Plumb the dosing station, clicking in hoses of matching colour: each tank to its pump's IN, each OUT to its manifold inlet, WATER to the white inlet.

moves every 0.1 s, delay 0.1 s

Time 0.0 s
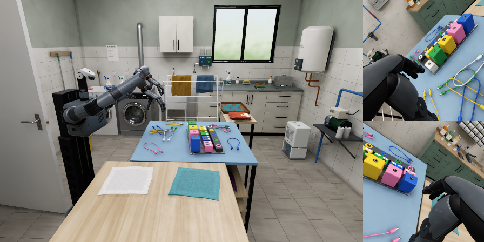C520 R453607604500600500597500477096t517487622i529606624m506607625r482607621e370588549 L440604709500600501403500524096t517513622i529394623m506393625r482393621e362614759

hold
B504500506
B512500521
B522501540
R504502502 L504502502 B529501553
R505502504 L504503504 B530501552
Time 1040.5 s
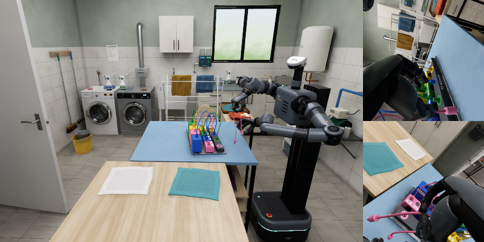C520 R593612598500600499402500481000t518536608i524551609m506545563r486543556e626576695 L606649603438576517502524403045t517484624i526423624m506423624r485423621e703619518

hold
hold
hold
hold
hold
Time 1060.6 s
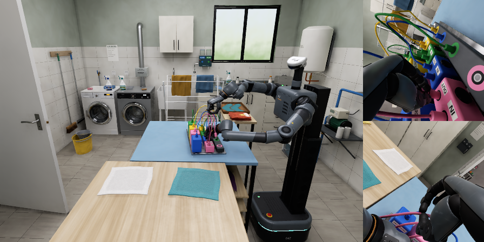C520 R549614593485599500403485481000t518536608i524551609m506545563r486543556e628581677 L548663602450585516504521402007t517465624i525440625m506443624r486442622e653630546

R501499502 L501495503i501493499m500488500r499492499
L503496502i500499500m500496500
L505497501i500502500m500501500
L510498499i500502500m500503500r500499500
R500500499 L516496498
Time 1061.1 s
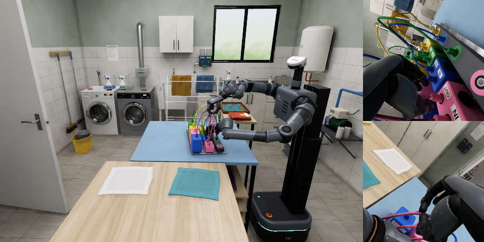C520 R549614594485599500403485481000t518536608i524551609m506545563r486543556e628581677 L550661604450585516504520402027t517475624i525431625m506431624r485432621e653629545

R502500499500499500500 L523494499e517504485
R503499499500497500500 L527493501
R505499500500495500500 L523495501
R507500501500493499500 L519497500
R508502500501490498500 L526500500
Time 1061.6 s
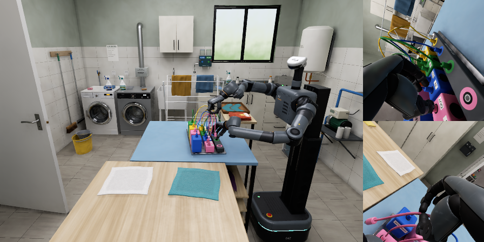C520 R551614593485599499404486476000t518536608i524551609m506545563r486543556e628581679 L562658603449585515505521402027t517475624i525432625m506432624r485432621e661630537

R510501500501487498500 L537500501
R514501500501484498500 L545498500
R516501501501482498500 L549495498500501501500t500502500i500497500m500497500r500497500
R517502501501480498500e497501518 L547492496500502502500
R516503501502478497500e499499516 L542488494501502502500t500503500
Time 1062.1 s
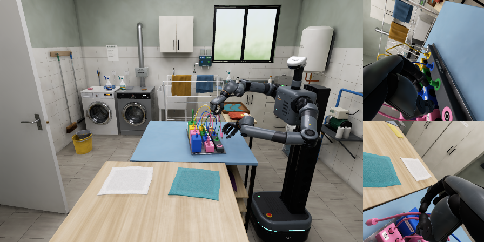C520 R557615593489599498415490449000t518536608i524551609m506545563r486543556e626582687 L584657603448584516504521402029t517476624i526430625m506430624r485430621e677627527

R515505503502478497500t500507497e498503514 L535482490501502503500t500505500i500495500m500495500r500495500
R515505503501478497500t500508496i499492495 L530477486501503504500t500503500i500498500m500498500r500498500
R514507503501479497500t500507497i499494496 L526472483501504506500t500506500i501494500m500494500r499494500
R513510504502481497500 L522470482502504506500i500496500
R512513504502483497500 L515474485502503505500
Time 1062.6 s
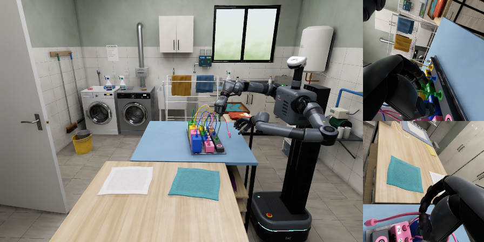C520 R566619595496600498442496419000t518536608i524551609m506545563r486543556e625584695 L601644596442579520497523403041t517482624i526424625m506425624r485424621e697619518

R510515504501485498500 L509482489501502504500r500499500
R507516504501488498500 L503491494
R506515504501491498500
R505514502501494499500
R504511501500495499500
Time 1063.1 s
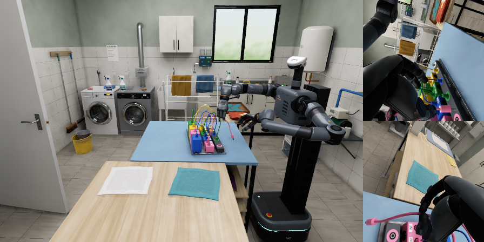C520 R570626597499600500461499408000t518536608i524551609m506545563r486543556e624589697 L605638593439576523493524403045t517484624i526423625m506422624r485422621e704618517

R503509501
R502507501500498500500
R501504501
hold
hold
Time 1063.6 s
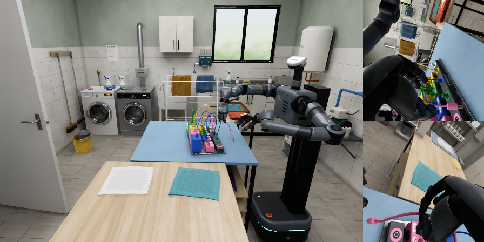C520 R572630597500600500466500406000t518536608i524551609m506545563r486543556e624592698 L604638593440576523494524403045t517484624i526423625m506422624r485422621e704618517

hold
hold
hold
hold
hold
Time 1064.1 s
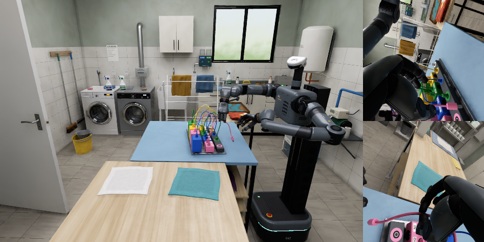C520 R572630597500600500466500406000t518536608i524551609m506545563r486543556e624592698 L604638593439576523494524403045t517484624i526423625m506422624r485422621e704618517

hold
R500500500
hold
hold
hold
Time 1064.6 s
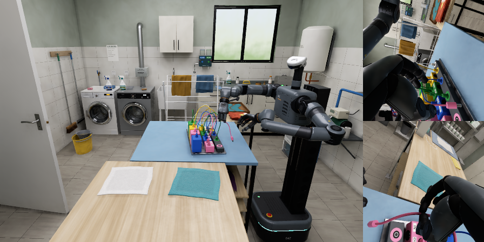C520 R572630597500600500466500406000t518536608i524551609m506545563r486543556e624592698 L604638593439576523494524403045t517484624i526423625m506422624r485422621e704618517

hold
hold
hold
hold
hold
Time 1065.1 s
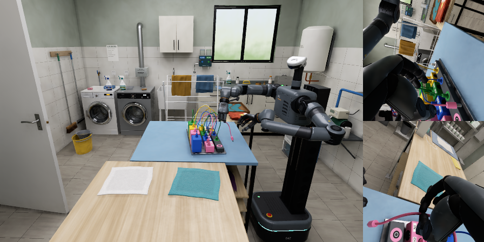C520 R572630597500600500466500406000t518536608i524551609m506545563r486543556e624592698 L604638593439576523494524403045t517484624i526423625m506422624r485422621e704618517

L490513507497500493500e479496500
L480526513494499486500e459493502
L475529513493499486500e454498507
L476527511494500488500t500498500i500502500m500502500r500502500
L478521507497500493500t500493499i500503500m500501500
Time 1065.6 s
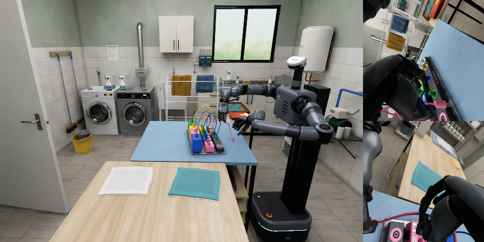C520 R571630597500600500466500406000t518536608i524551609m506545563r486543556e624592698 L597649597454587516498517401045t517484624i526423625m506422624r485422621e690617519

L480515501t500497500i500502500m500502500
L484510499t500496500i500505500m500505500r500505500
L488505499500500500500t500497500
L493502499i500505500m500504500r500505500
Lt500499500i500501500m500500501r500504500
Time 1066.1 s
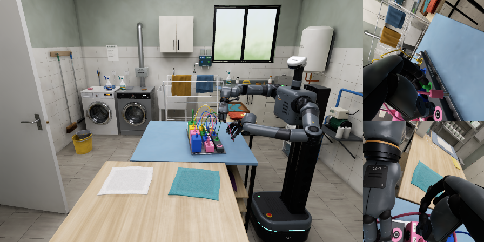C520 R572630597500600500466500406000t518536608i524551609m506545563r486543556e624592698 L588655597458590514498515401033t517478623i526428625m506428624r485428621e679621523

Lt500492499i500505499m500502500
Lt500500501i500501500m500502500r500501500
Lt500496499i500503499
Lt501488497i499508499m500505499
Lt500501500i500499500m500501500
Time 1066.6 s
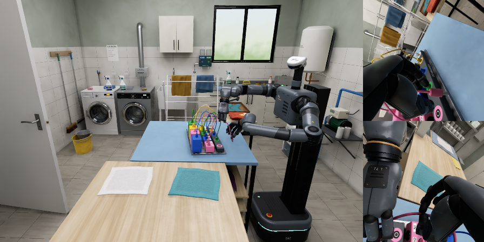C520 R572630597500600500466500406000t518536608i524551609m506545563r486543556e624592698 L588655597458589514498515401027t517475623i525432624m506430625r485431621e679621523

Li500497501
hold
hold
hold
hold
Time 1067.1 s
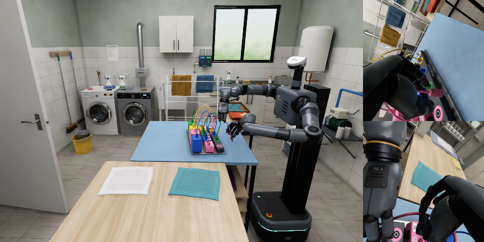C520 R572630597500600500466500406000t518536608i524551609m506545563r486543556e624592698 L588655597458589514498515401027t517475623i526431625m506431624r485431621e679621523

hold
Lt500499500i500501500m500501500r500501500
hold
Lt500498500
Lt500495500i500505500m500505500r500505500
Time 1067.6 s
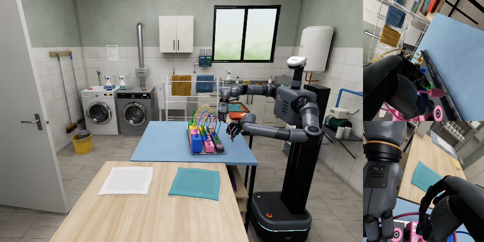C520 R572630597500600500466500406000t518536608i524551609m506545563r486543556e624592698 L588655597458589514498515401026t517475623i525432625m506432624r485431621e679621523

hold
Lt500496500i500505500m500505500r500505500
Lt500496500i500505500m500505500r500505500
Li500505500m500505500r500505500
Lt500496500i500505500m500505500r500505500
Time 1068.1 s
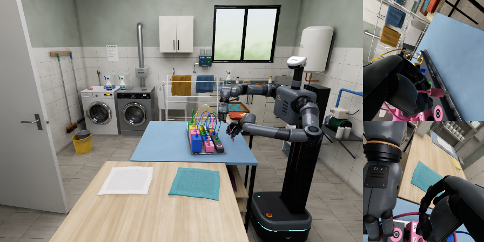C520 R572630597500600500466500406000t518536608i524551609m506545563r486543556e624592698 L588655597458589514498515401013t517469623i525439625m506439625r486438621e679621523

Lt500496500i499505500m500505500r500505500
Lt500496500i499505500m500505500r500505500
Lt500496500i499506500m500505500r500505500
Lt500496500i499506500m500505500r500505500
Lt500495500i499507499m500505500r500505500
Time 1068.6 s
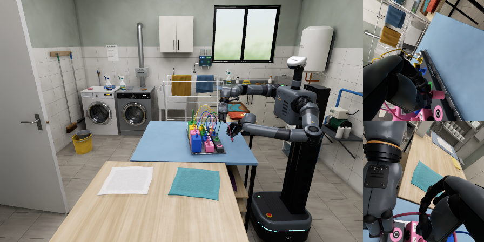C520 R572630597500600500466500406000t518536608i524551609m506545563r486543556e624592698 L588655597458589514498515401001t517464624i524446625m506446625r487446621e679621523

Lt500494500m500506500r500505500
Lt500495499i500503499m500503499r500504500
Lt501489497i499508498m500504498
Lt502481493i499512495m500506496
Lt503475491i499515494m500508496
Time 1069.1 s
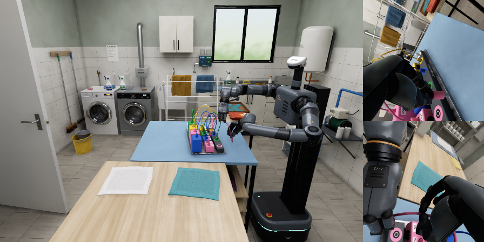C520 R572630597500600500466500406000t518536608i524551609m506545563r486543556e624592698 L588655597458589514498515401000t517464625i524449625m506449625r487452621e679621523

Lt502480493i499513495m500507497
Lt501486496i499509497m500505498
Lt501487496m500504498
hold
hold
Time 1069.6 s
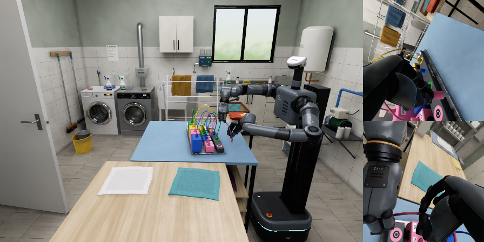C520 R572630597500600500466500406000t518536608i524551609m506545563r486543556e624592698 L588655597458589514498515401000t517463625i524449625m506450625r487452621e679621523

hold
Rt500504498i500498497m500500502r500499501
Rt500497499i501507499m500499506r500498506
Rt499491501i501514500m500499507r500499507
Rt499489502i501515500m500500506r500500507
Rt499492501m500500506r500499505
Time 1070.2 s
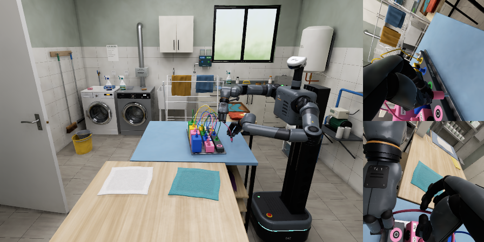C520 R572630597500600500466500406005t517531608i525560609m506544569r487541562e624592698 L588655597458589514498515401000t517463625i524449625m506450625r487452621e679621523

Rt500497499m500500505
Ri500501500r500499502
Rt500498499i500501500
R500500497494500500500t500493500i501506500
R500500494487500501500t500488502i501512501e500511514
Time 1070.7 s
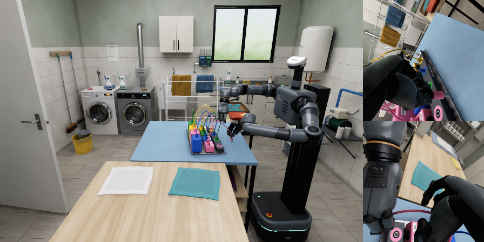C520 R572630597500600500466500406014t517526608i526567609m506544575r487540567e624592698 L588655597458589514498515401000t517463625i524449625m506450625r487452621e679621523

R499499493483500502500e501515517 L498497501500500502500
R499497492482500502500t500494501e502518516 L494493501501500505500
R500493492482500501500e502518513 L485491502501500510500
R500489492483500501500e502515511 L475491502502501514500
R500487497489500501500 L469495503502501512500
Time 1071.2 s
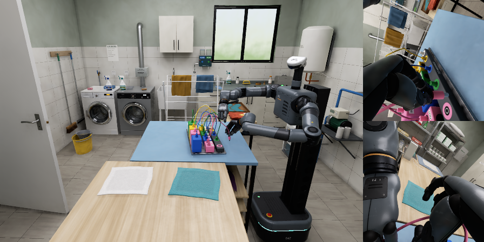C520 R571628591498595468467469411032t517514609i527579610m506544575r487540567e625600705 L582652598448584515496516401000t517463625i524449625m506450625r487452621e678622524

R501486505 L469502505501500507500t501485496i499509497
R503479513499501500500 L476510505500500504500
R504472521 L485518504t502483494i499510496m500505497
R507472528501503498500 L492518502t502484494
R509476533502507497500 L496513500t501487496i499510497m500505498
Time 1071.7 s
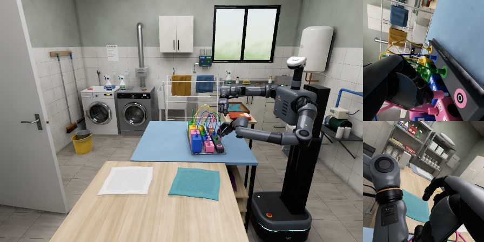C520 R572617597497592461465463414032t517514609i527579610m506544575r487540567e626599712 L569657600441579517494517402000t517463625i524448625m506450625r487452621e671629530

R510481540503511496500 L498507500
R511486548503515495500e518485543
R511491553504517493500
R511494554504518493500
R511496553504519493500
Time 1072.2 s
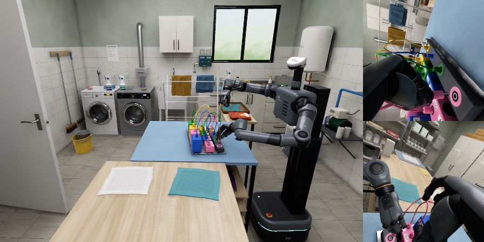C520 R577608623496594467441471425032t517514609i527579610m506544575r487540567e633592733 L568660600440578517494517402000t516463625i524449625m506450625r487452621e670631532

R511497551505519493500
R511497550505518493500
R510497550504518493500e530486528
R510498551504519493500e531483524
R510497551505519493500
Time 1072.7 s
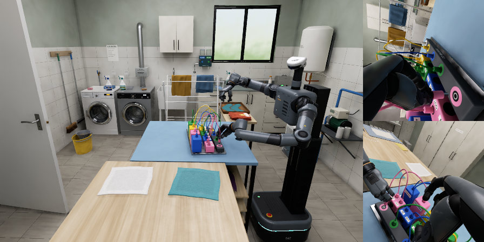C520 R582607648497597475418483446032t517514609i527579610m506544575r487540567e648586751 L568659600440578517494517402000t516463625i524449625m506450625r487452621e670631532

R510497551505518493500
R509497551504518493500
R509497550504518493500
R509497548504517493500
R508497539504514494500
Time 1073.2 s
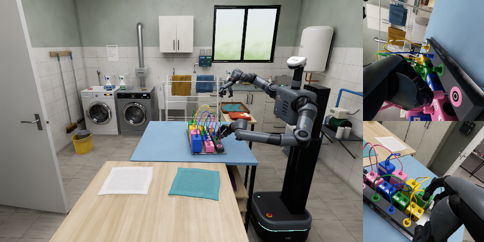C520 R587605679502599483402498480032t517514609i527579610m506544575r487540567e666579761 L569660600440578517494517402000t516463625i524449625m506450625r487452621e670631532

R505498527503510496500
R502499514502505498500
R500500505501502499500
hold
hold
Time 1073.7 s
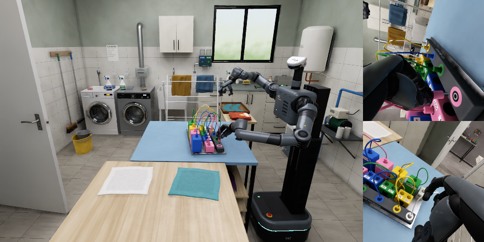C520 R589604689505599486400504493032t517514609i527579610m506544575r487540567e674576764 L568660600440578517494517402000t516463625i524449625m506450625r487452621e670631532

L501502498
L501505497
L501506497
L501506497
L500505498
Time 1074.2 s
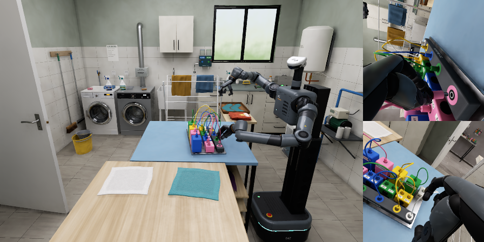C520 R589604689505599486400504493032t517514609i527579610m506544575r487540567e673576764 L569662599440578517494517402000t516463625i524449625m506450625r487452621e671631532

L500504499
L500504500
L500504501
L501505502
L501505503
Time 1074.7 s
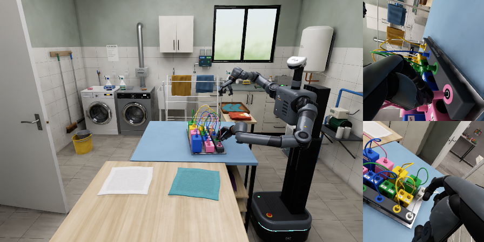C520 R589604689505599486400504493032t517514609i527579610m506544575r487540567e673576764 L569664599440578517494517402000t516463625i524449625m506450625r487452621e672633532

L501503503
Lt502484495i499509497m500505498
Lt502482494i499510496m500505497
Lt503480493i499511496m500506497
Lt503478492i499512495
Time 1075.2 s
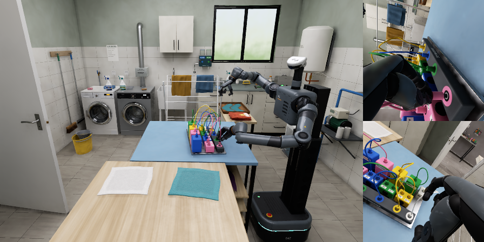C520 R589604689505599486400504493032t517514609i527579610m506544575r487540567e673576764 L569665600440578517494517402000t516463625i524450625m506451625r487452621e672633532

Lt503476491i499513495m500507497
Lt504475490i499513494
Lt504479492i499509496m500506497
Lt503482493i499508496m500505497
Lt502487496i500506498m500503498
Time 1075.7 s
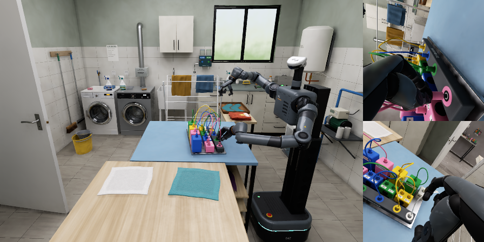C520 R589604689505599486400504493032t517514609i527579610m506544575r487540567e673576764 L569665600440578517494517402000t515462624i524452624m506451625r487452621e672633532

L499504499t502489497i500504499
L499509499500500499500
L499513499
L499516498499500499500
L499518498499500498500
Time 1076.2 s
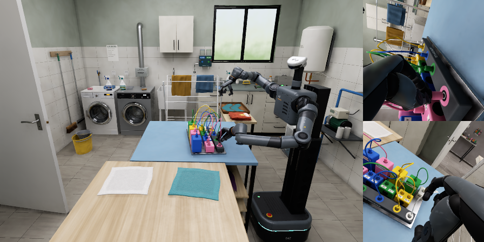C520 R590604689505599486400504493032t517514609i527579610m506544575r487540567e673576764 L569666600440578518494517402000t515462625i524452624m506450625r487452621e672634533

L499521498
L498523497498500498500
L497523497498500497500
L497524496
R495502498 Lm500503499
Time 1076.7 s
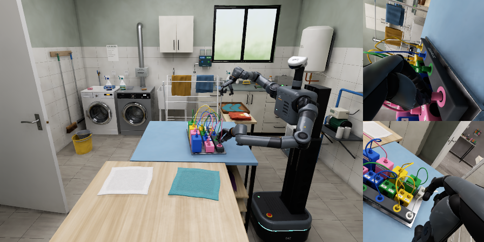C520 R591604690504599486400503493032t517514609i527579610m506544575r487540567e674576764 L570668600441579518493517402000t514462624i523453624m506451625r487452621e671634534

hold
hold
hold
hold
hold
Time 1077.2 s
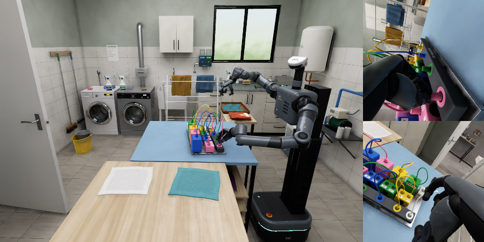C520 R591604690504599486400503493032t517514609i527579610m506544575r487540567e674576764 L570668600441579518493517402000t514462624i523453624m506450625r487452621e671635534

hold
L497516497499500499500
L498509498t503495498i500498500m500498499r500495501
L499502499500500499500t503507499i501484503m500486500r499484501
L500497500t503516500i502477502m500477501r498480500
L500496501t502518500i502475501m500479499r498481499
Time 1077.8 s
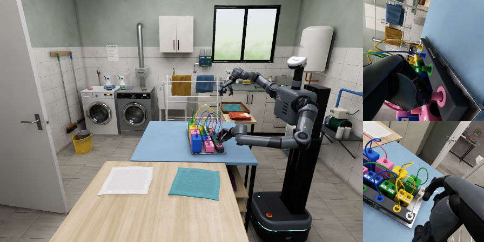C520 R590604689505599486400504493032t517514609i527579610m506544575r487540567e673576764 L570668600441579518494517402000t515462624i524452624m506447625r487447622e672634533

L500497503t500512500i502475499m500485499r499489499
R501500502 L502498502i501490498m500496499r499494500
L504498501i500498499
L510498498m500502500
R500500498 L516498497i500502500
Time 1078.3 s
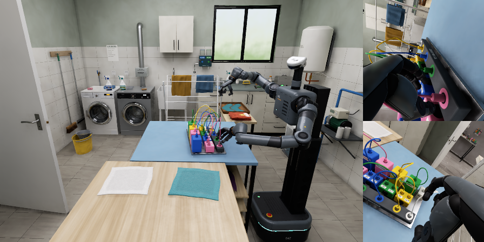C520 R589604690505599486400504493032t517514609i527579610m506544575r487540567e674576764 L570666601441579518494517402037t517479624i526425624m506426624r485427621e672633532

R500500499 L518496498
L518494499
L525491498
L533488497t500503500i500498500m500497500r500497500
L536482496
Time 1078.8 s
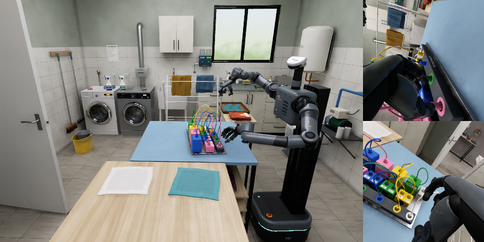C520 R589604689505599486400504493032t517514609i527579610m506544575r487540567e674576764 L581663599441579517494517402036t517480624i526427624m506427624r485427621e681630526

L533476495500500500500i500497500e527484486
L523469494501499500500t500506500i501494500m500494500r499494500e520482489
L512463494502498500500t500502500i500497500m500498500r500498500
L503456492502497501500t500507500i501494500m500494500r499493500
L497450491502497501500t500502500i500498500m500499500r500498500
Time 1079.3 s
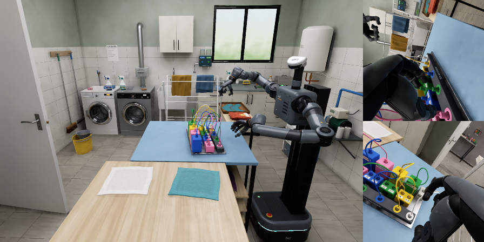C520 R589604689505599486400504493032t517514609i527579610m506544575r487540567e673576764 L595648596440578517496518402047t517485624i526421624m506421625r485421621e693620519

L495448490502497500500t500507500i501493500m500493500r499493500
L494447489502497500500t500502500i500498500m500498500r500499500
L494447490502497501500t500507500i501494500m500493500r499494500
L495450491502497501500t500510500i501490500m500490500r499490500
L496461493502497501500t500511500i501490500m500490500r499489500e495490500
